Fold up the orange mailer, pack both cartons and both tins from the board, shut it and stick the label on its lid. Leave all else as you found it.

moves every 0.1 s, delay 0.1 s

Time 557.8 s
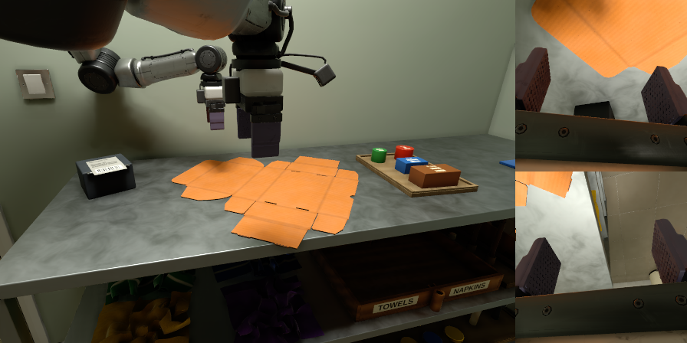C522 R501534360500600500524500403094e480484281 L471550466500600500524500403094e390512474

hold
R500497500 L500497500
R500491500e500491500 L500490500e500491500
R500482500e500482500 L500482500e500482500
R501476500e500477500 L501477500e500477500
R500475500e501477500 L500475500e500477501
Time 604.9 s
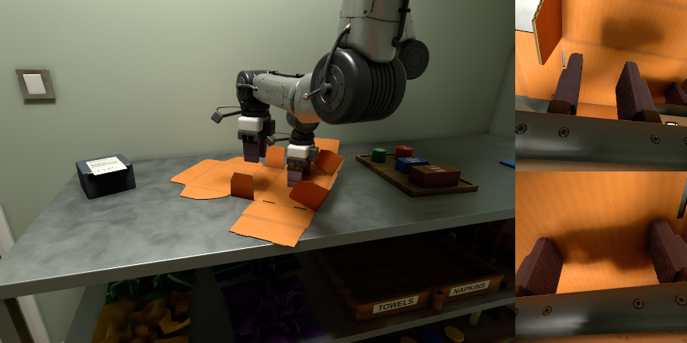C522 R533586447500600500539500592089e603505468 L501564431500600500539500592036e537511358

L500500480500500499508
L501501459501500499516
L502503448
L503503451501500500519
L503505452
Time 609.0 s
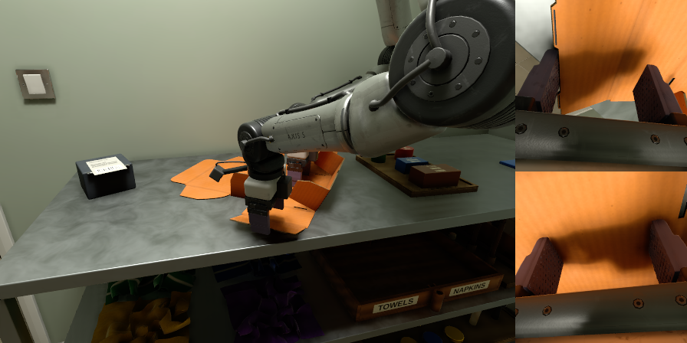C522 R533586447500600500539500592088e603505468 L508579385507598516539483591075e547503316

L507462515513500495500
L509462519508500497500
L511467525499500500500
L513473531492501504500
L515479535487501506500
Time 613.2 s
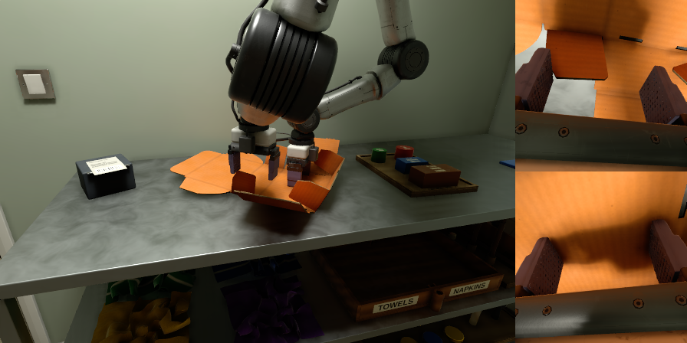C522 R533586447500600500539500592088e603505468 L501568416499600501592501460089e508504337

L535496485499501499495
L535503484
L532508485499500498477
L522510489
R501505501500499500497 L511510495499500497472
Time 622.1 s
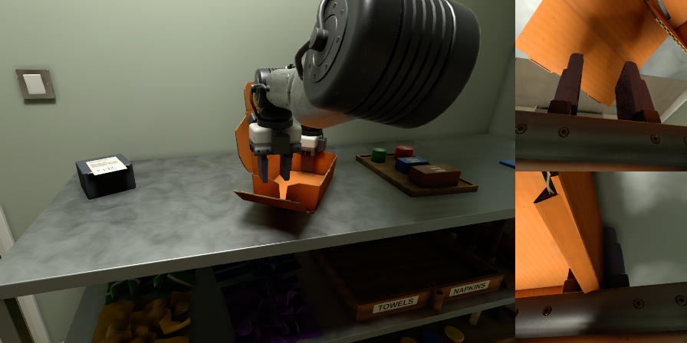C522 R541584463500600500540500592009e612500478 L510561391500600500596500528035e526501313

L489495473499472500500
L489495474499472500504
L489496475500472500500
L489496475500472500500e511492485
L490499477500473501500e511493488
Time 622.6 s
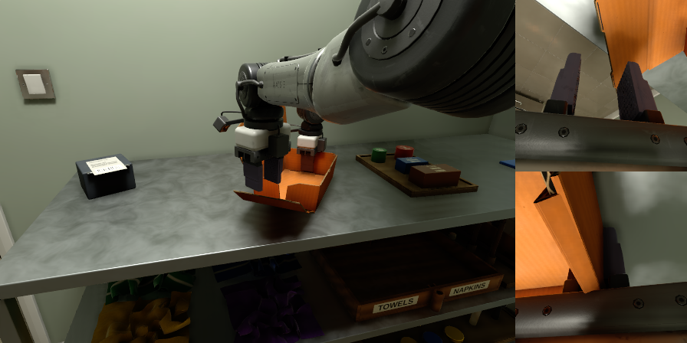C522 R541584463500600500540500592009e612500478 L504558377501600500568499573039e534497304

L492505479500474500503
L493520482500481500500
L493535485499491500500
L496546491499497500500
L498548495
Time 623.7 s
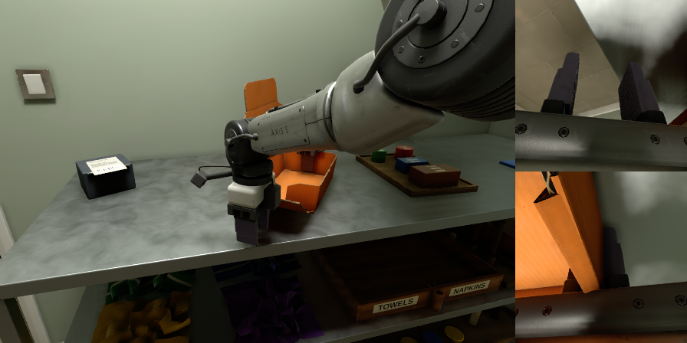C522 R541584463500600500540500592009e612500478 L500580367500600500540500592042e539498305

hold
L499500498
hold
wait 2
L502490503500500500515
L504480508500500500520
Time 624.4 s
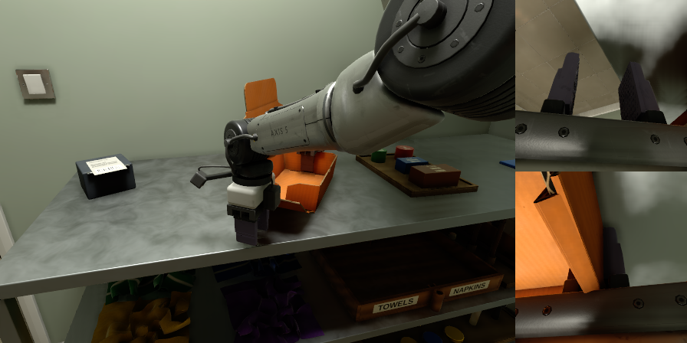C522 R541584463500600500540500592009e612500478 L500579367500600500540500592042e539498305

L505475509
L505474510
L508472517
L511471526
L514473533
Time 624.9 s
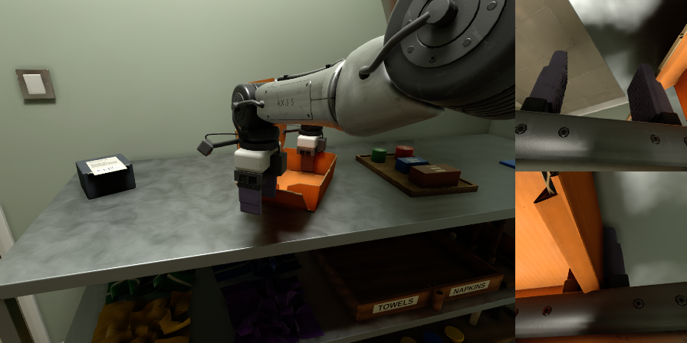C522 R541584463500600500540500592009e612500479 L503565375500600500540500592062e541498305

L515478535
L516484537
L517489538
L517495537
L516500535e504511530
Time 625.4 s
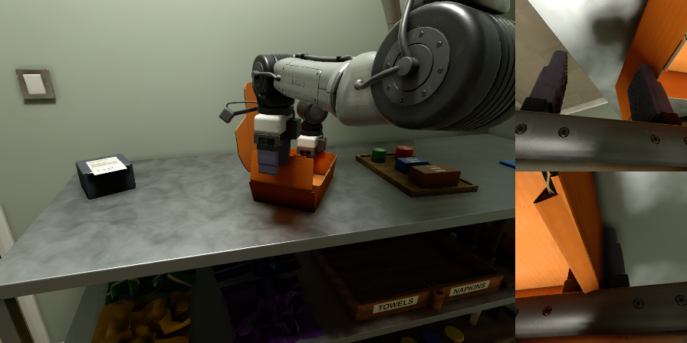C522 R541584463500600500540500592009e612500478 L512555395500600500540500592062e544504318

L513507530e502508526
L510513524e503506522
L508517517e503504516
L506519511
L504520506500500500500
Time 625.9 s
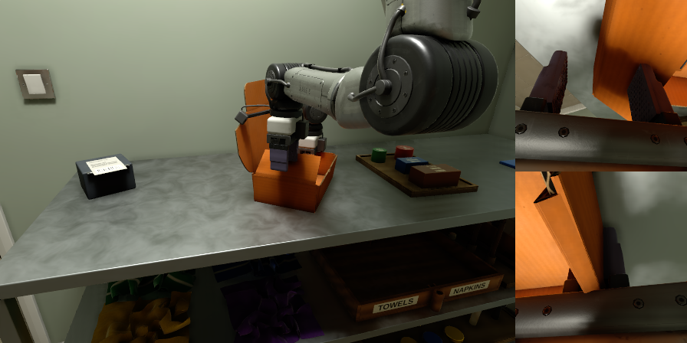C522 R541584463500600500540500592009e612500478 L518560409500600500540500592062e546508331

L502520502
L502520502
L502521503500500500488
L502523502
L501524500499500500468
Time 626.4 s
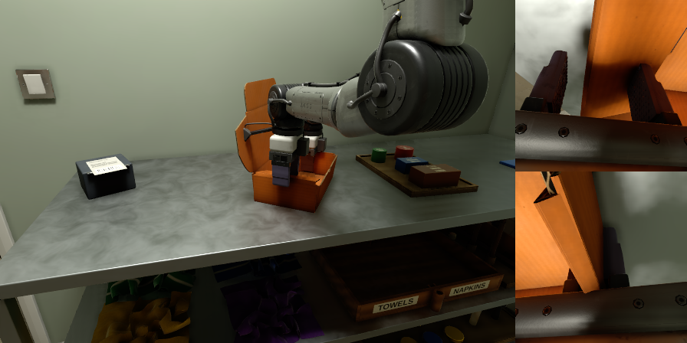C522 R541584463500600500540500592009e612500478 L519571411500600501540499592062e547509335

L500526499
L499526498500500500460
L498517495500500500461
L497506492
L496503490
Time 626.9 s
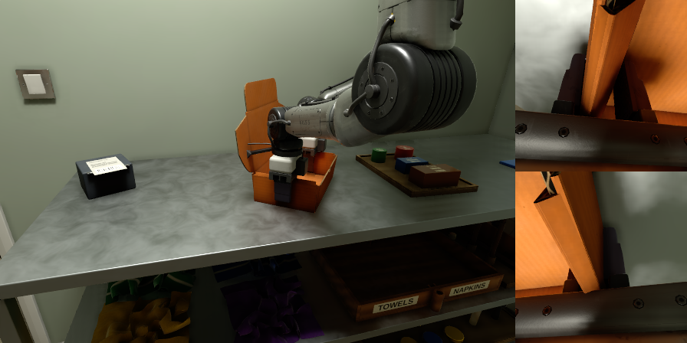C522 R541584463500600500540500592009e612500478 L519582411500600500540500592027e546510338

L497502492
L498501495
L499500496
hold
L499500496500500500497
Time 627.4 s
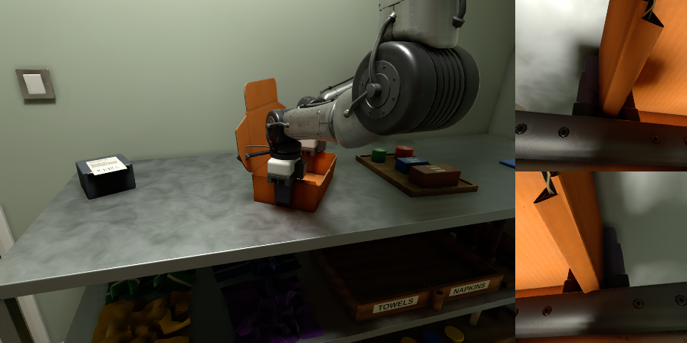C522 R541584463500600500540500592009e612500478 L518583409500600500540500592009e546510336

hold
hold
hold
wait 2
R501509500 L499502497
R502509501 L500506498
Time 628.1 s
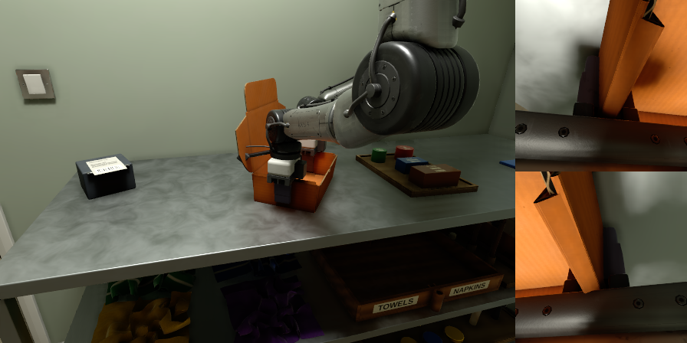C522 R541584463500600500540500592009e612500478 L518583409500600500540500592009e546510337

L500510498
R502510501 L500514498
R502512502 L500517498
R502515502 L500518497
R503516502 L500518497
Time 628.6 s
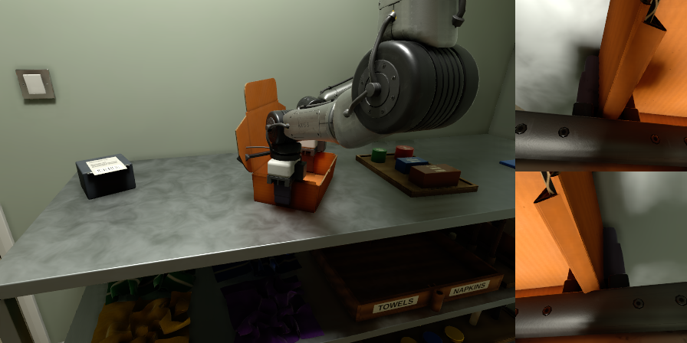C522 R541584463500600500540500592009e612500479 L518584409500600500540500592009e546509337

R503516502500500500503 L500517497500500500503
L500517497
hold
R503514503500500500500
hold
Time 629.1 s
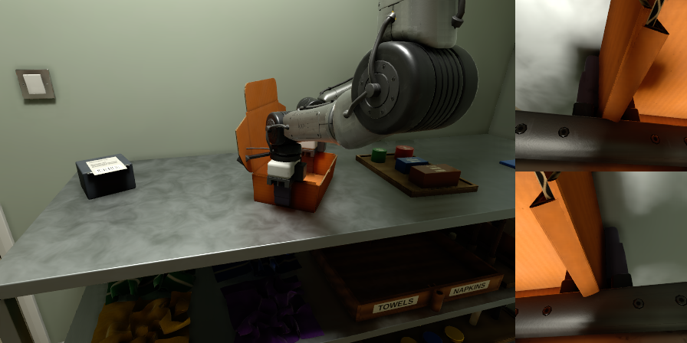C522 R541585463500600500540500592012e612500479 L518584409500600500540500592009e546510337

hold
hold
hold
hold
hold
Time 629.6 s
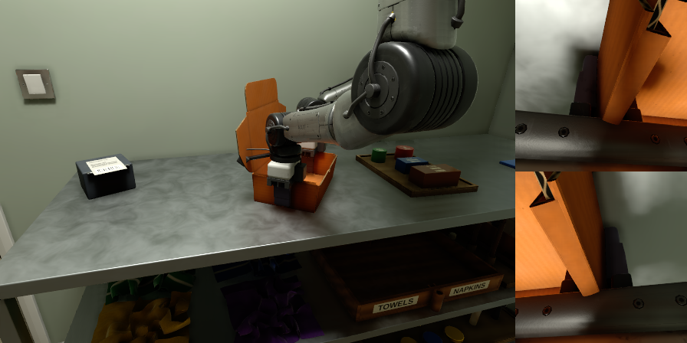C522 R541585463500600500540500592012e612500479 L518585409500600501540499592012e546510337

hold
hold
hold
hold
hold
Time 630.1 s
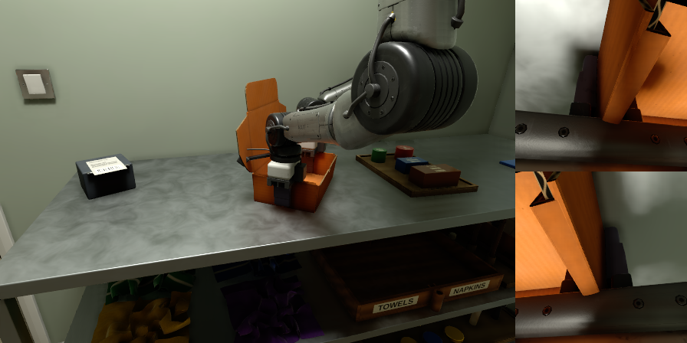C522 R541585463500600500540500592012e612500479 L518585409500600501540499592012e546510337

R502514503 L499515496
R502515502 L500516496
R502515502
L500517496
R503516503 L500517496
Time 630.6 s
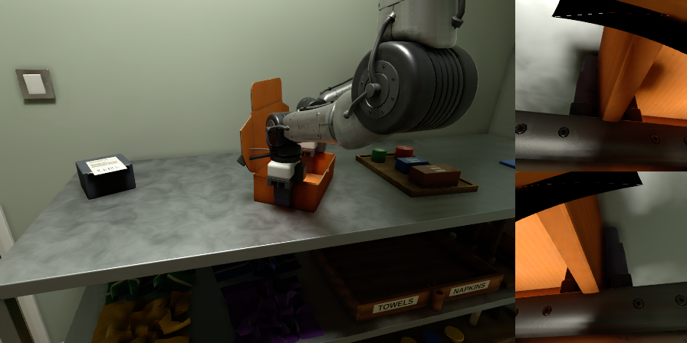C522 R541585463500600500540500592012e612500478 L518585409500600501539499592012e546510337

hold
hold
R502510502500500499512 L500511496499501500512
R502504501500500499516 L500505497499501500516
R502500501 L501501498e496500499
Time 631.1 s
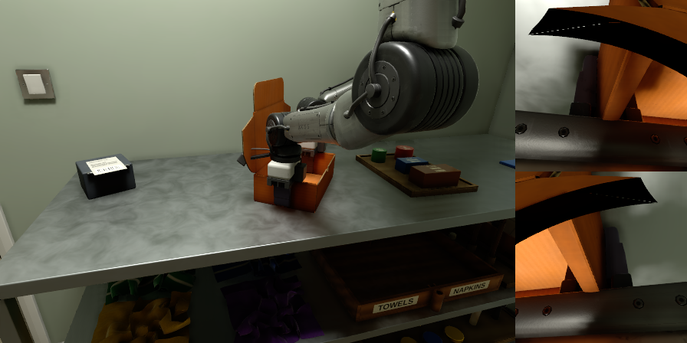C522 R541585463500600500540500592012e612500479 L518585409500600501540499592012e546510337

R502494501500500500521 L501495498499501499521
R502477501 L501478499
R501460500500500500510e513490508 L501460500500500500514
R503453501 L501453497
R507454504500500500513 L502454493500501500500
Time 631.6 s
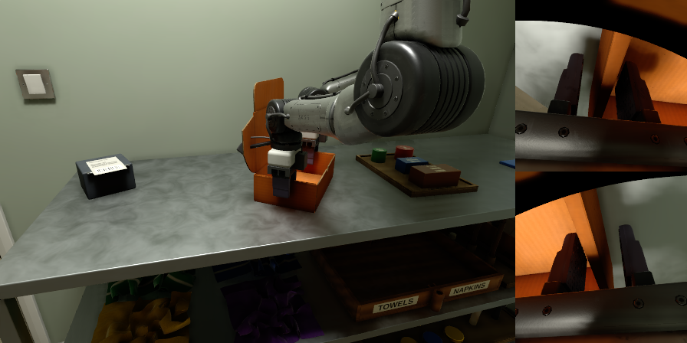C522 R542575463500600500540500592035e616498480 L518575409500600500540500592036e546510334

R519464512 L504464485500509500500
R530475521500500500516 L506476477500518500500
R537482526 L508483470500522500500
R535487525 L508486467500523500497
R522493516 L508487466500524500497
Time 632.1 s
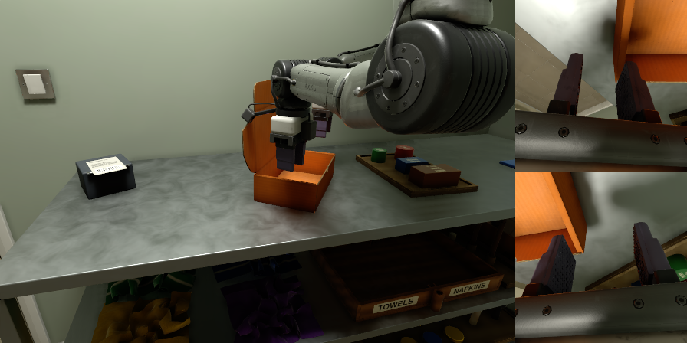C522 R554557471500600500540500592060e629485489 L521557399500600500559500581036e544506321

L507488468500523500500
L503493479500514500500e487488478
L501499493500505500497
hold
hold
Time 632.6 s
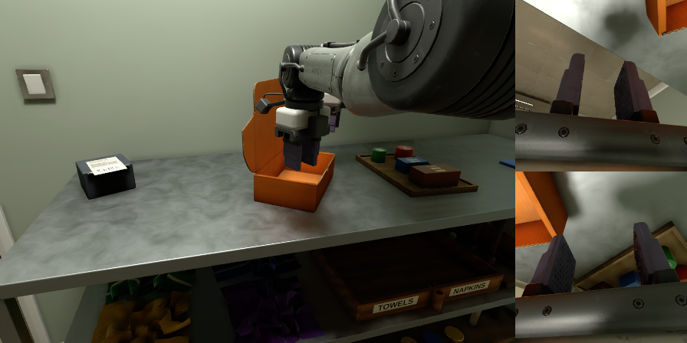C522 R559555475500600500540500592060e634480493 L523552386500600500581500559033e538499306

hold
hold
hold
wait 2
R500502500 L500501501
hold
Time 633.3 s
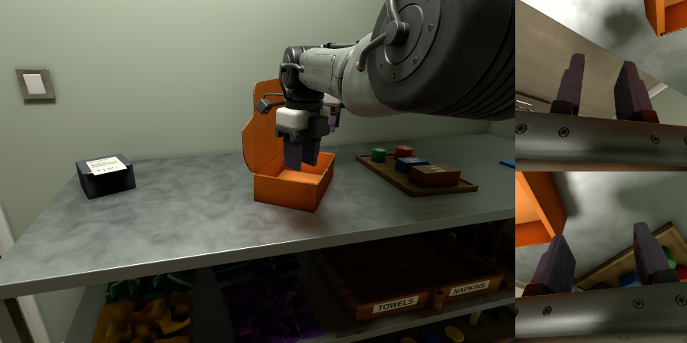C522 R559555475500600500540500592060e634480493 L523552387500600500581500559033e538499306

hold
hold
R525506502501500502503
R550511504502500504506
R564512505502500505500
R560511505502500506509
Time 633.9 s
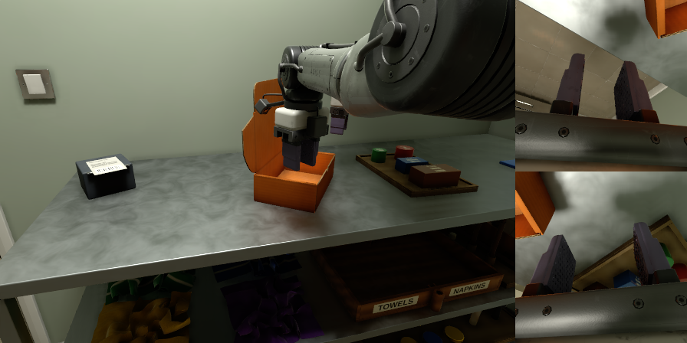C522 R569557476497600501540500592060e640472492 L523552387500600500581500559033e538499306

R553511504502500505500e517463511
R547510503502500504500e497473544
R546509505502500504503e485480559
R553510506502500504500e483484550
R550509504502500504500e488490530
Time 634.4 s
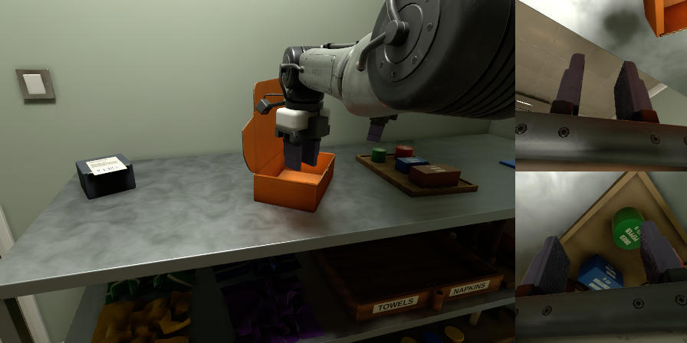C522 R598563478488599505540500592072e646454506 L523552387500600501581500559033e538499306

R527505502e494496513
hold
hold
hold
R500500500
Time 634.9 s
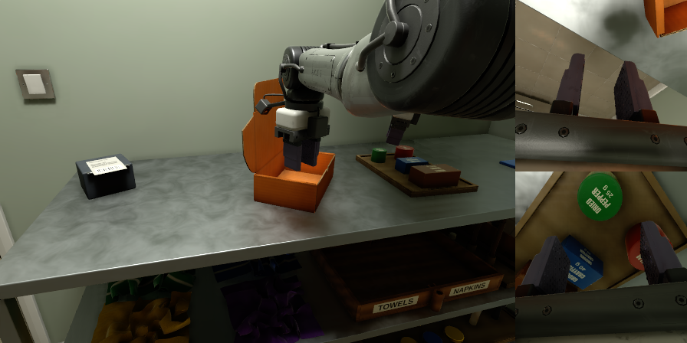C522 R611565479484598507540500592072e643452514 L523552387500600500581500559033e538499306

R499501500500500500497
R491510505500500500497e489511508
R480522511e479523513
R480530512e481526507
R489530506500500500483
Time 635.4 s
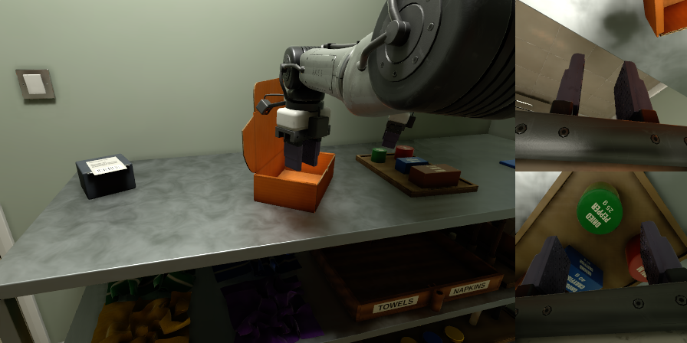C522 R607570481484598507540500592069e638456516 L523552387500600500581500559033e538499306

R498521501
R499511500500500500481
R500504501
hold
hold
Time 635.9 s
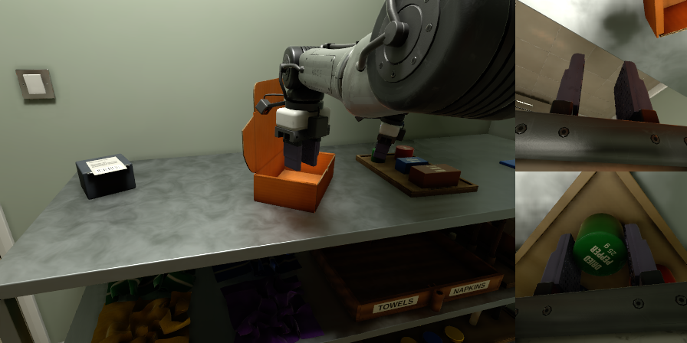C522 R604579483484598507540500592045e635464514 L523552387500600500581500559033e538499306

R500481501
R499461500e494475529
R494453496e482477539
R485458489e475489536
R471474476e476510519
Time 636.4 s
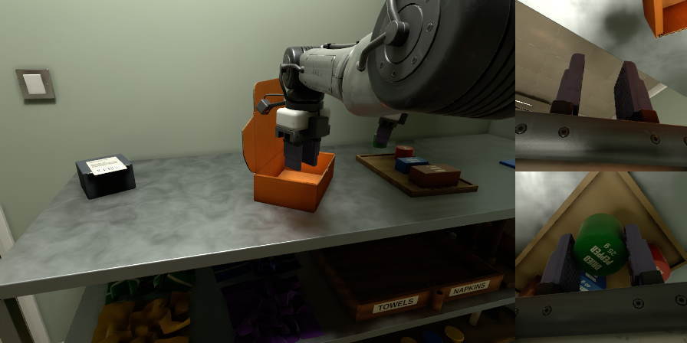C522 R602564482484598507540499592045e632456524 L523552387500600501581500559033e538499306

R458490466e484529496
R451498461
R452500461
R452500462
R452500461
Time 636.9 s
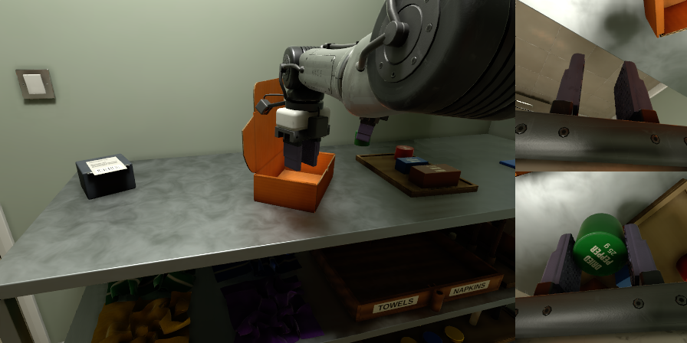C522 R580559464484598508540499592045e625470521 L523552387500600500581500559033e538499306

R452500461
R452501462
R452501462
R452500462
R452500462
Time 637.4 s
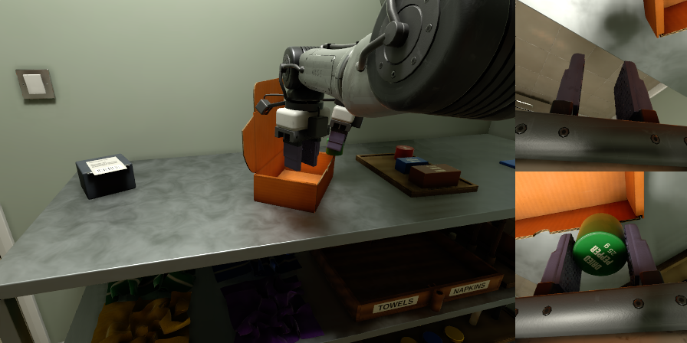C522 R553560443484598507540499592045e616492500 L523552387500600500581500559033e538499306

R456500465499500500500
R473500478
R491500493
R501500501
hold
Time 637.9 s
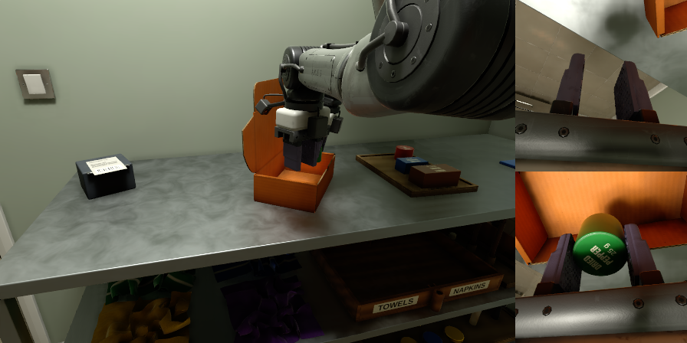C522 R538560431484599507540500592045e604503483 L523552387500600500581500559033e538499306

hold
hold
hold
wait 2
R500520500e494502501
R500540500e490504499
